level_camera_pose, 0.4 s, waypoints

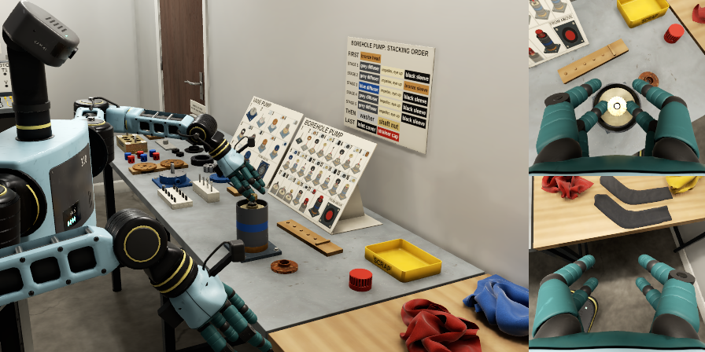R -24 467 724, 62 77 18, 27 0 -96, 56, tips 19 -36 131, 19 36 131, -19 36 131, -19 -36 131. L -22 529 1538, 64 77 1, 1 0 -100, 40, tips 19 28 131, 19 -28 131, -19 -20 133, -19 21 133. Base. Camera 708, 0 30 95, 100 0 0
R494617431562577518527500404056t500500500i500500500m500500500r500500500 L495632635564577501501500400040t500500500i500500500m500500500r500500500 B500500500

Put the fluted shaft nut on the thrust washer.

R494617431562577518527500404057i500501500m500501500 L494632634560577479467500406040t500499500m500511497r500489497
